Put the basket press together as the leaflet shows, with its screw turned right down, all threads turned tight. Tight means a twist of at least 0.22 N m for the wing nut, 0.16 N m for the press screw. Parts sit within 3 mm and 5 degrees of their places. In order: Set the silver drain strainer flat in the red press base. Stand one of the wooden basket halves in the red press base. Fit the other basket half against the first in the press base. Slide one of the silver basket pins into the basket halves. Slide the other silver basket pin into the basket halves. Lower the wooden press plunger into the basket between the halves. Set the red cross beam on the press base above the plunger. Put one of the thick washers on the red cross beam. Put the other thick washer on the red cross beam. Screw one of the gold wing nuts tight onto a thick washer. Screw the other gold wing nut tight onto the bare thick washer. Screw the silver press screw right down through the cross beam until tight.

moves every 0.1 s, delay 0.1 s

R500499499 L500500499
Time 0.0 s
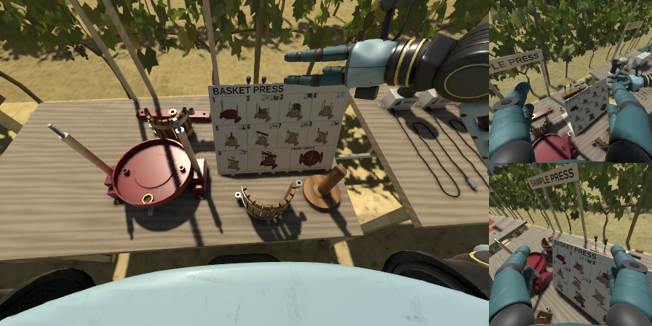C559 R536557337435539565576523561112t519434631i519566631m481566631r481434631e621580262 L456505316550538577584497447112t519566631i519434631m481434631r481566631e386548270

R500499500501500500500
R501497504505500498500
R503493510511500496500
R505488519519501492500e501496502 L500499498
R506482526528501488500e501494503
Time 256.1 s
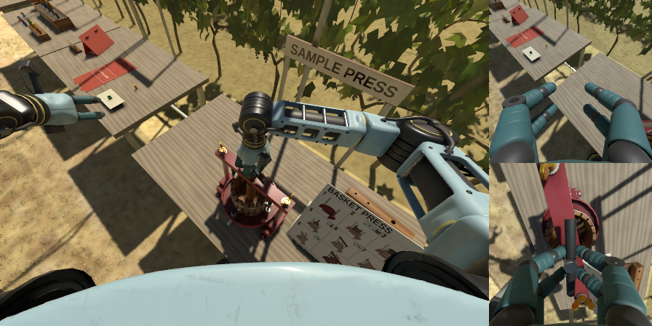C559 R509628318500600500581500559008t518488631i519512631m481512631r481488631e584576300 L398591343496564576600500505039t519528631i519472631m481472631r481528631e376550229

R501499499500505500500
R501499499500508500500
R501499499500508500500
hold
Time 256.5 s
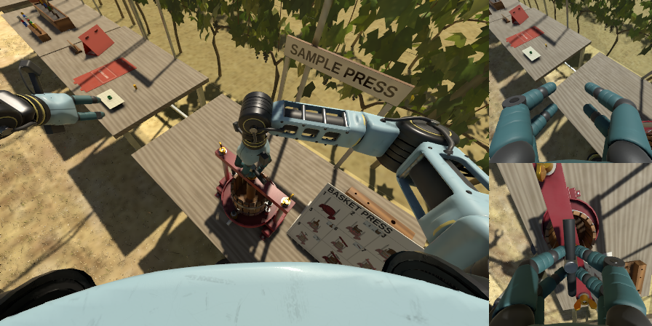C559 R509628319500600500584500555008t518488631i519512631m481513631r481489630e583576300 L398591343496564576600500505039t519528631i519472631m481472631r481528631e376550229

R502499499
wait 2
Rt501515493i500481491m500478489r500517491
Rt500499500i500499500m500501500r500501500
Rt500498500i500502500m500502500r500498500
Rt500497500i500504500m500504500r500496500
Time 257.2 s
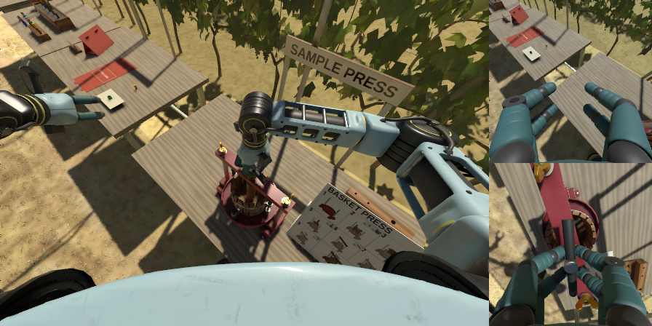C559 R509628319500600500585500553009t518487631i519512631m481514631r481489631e583576300 L398591344496564576600500505039t519528631i519472631m481472631r481528631e376550229

Rt500491500i500510500m500509500r500490500
Rt501490500m500509500r500489500
Rt501493500m500505500r500492500
Rt500498500m500501500r500497500
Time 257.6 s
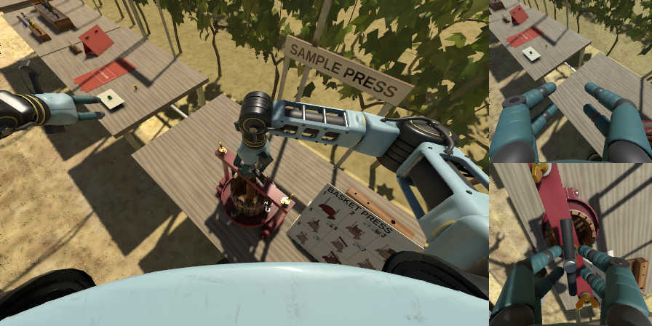C559 R509627319500600500585500552026t518478632i519520631m481522631r481480631e583576300 L398591344496564576600500505039t519528631i519472631m481472631r481528631e376550229

Rt500501500
hold
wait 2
R501488498
R503477500501499501500
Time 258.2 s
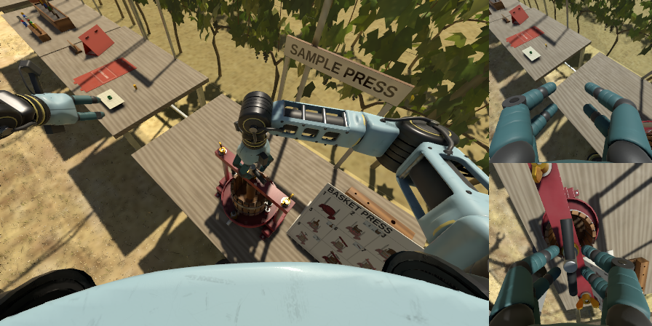C559 R509627319500600500586500552030t518477631i519523631m481523631r481477631e583576300 L398591344496564576600500505039t519528631i519472631m481472631r481528631e376550229

R516474506505495504500
R533479513509491507500
R552490519514488511500
R564497520517486514500t500495500i500505500m500505500r500494500
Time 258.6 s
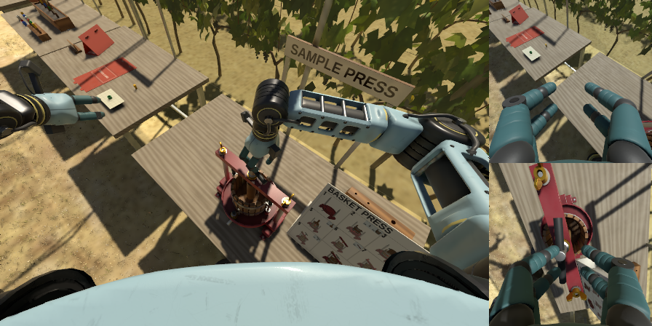C559 R513620321496600505583500556030t518477631i519523631m481523631r481477631e590573298 L398591343496564576600500505039t519528631i519472631m481472631r481528631e376550229

R571496508520485518500t500490500i500510500m500510500r500490500
R571489493522485520500
R566481477522485521500
R557476467520487520500
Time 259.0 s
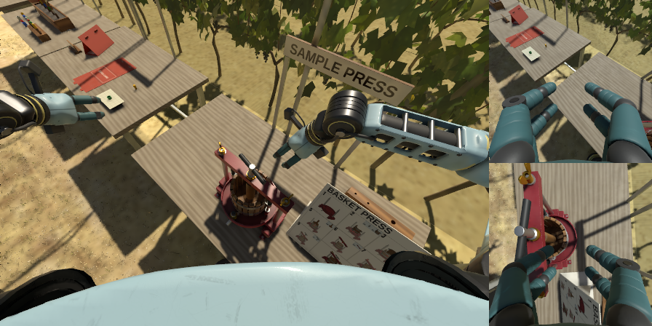C559 R537617324470592527570502571047t518468631i519531631m481531631r481469631e617568276 L398591343496564576600500505039t519528631i519472631m481472631r481528631e375550228

R544477467516490517500
R531481474512493513500
R518489486
hold
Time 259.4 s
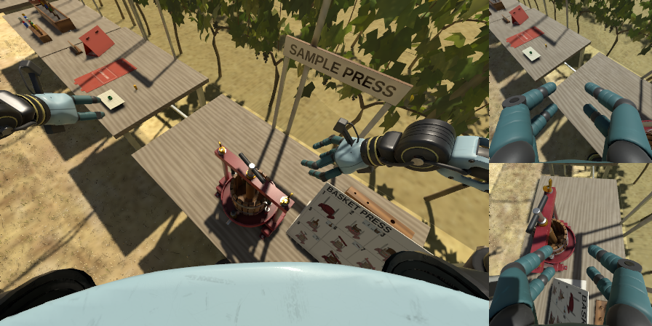C559 R552610315450578538560500580050t518467631i519533631m481533631r481467631e630551242 L398591344496564577600500505039t519528631i519472631m481472631r481528631e375550230

R503499500500500501500
R501500500
hold
hold
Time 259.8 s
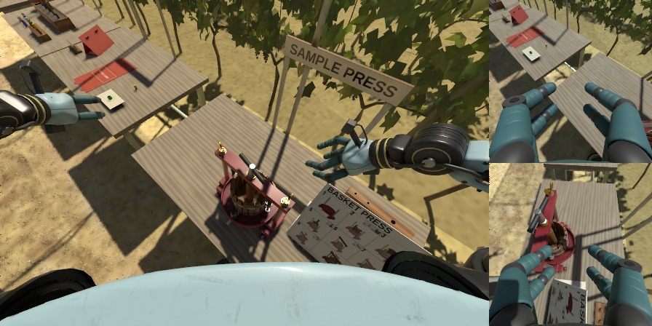C559 R553609314449576539560500580050t518467631i519533631m481533631r481467631e630548237 L398591344496565576600500505039t519528631i519472631m481472631r481528631e375550229

hold
hold
hold
hold
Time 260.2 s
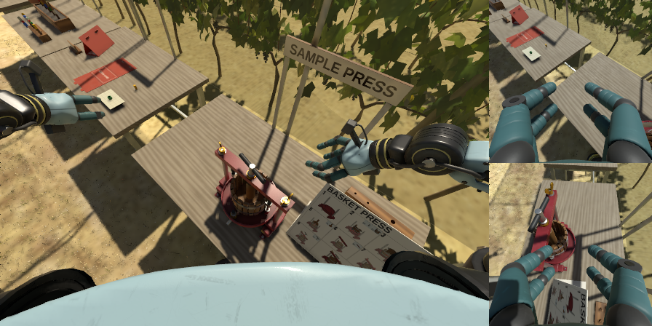C559 R553609314449576539560500580050t518467631i519533631m481533631r481467631e630548237 L398591344496564576600500505039t519528631i519472631m481472631r481528631e375550230

hold
hold
hold
hold
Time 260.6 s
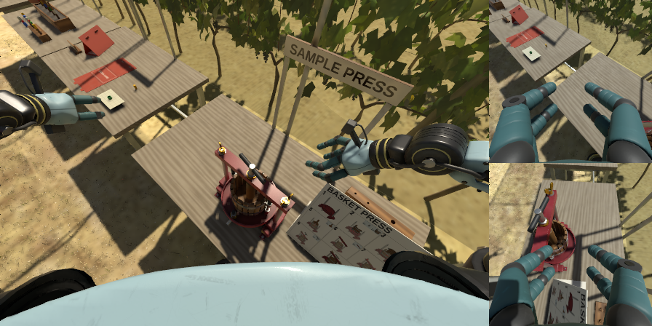C559 R553609314449576539560500580050t518467631i519533631m481533631r481467631e630548237 L398591344496564576600500505039t519528631i519472631m481472631r481528631e375550229

hold
hold
hold
hold
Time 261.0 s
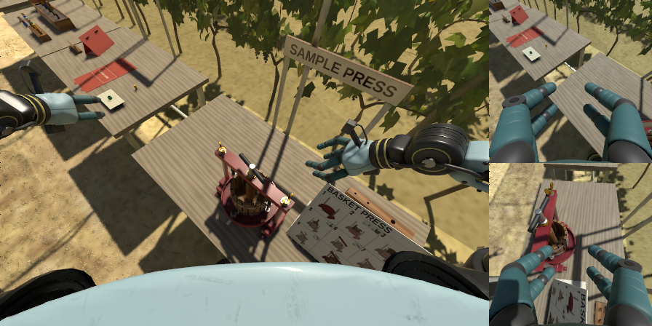C559 R553609314449576539560500580050t518467631i519533631m481533631r481467631e630548237 L398591344496564576600500505039t519528631i519472631m481472631r481528631e375550230

done
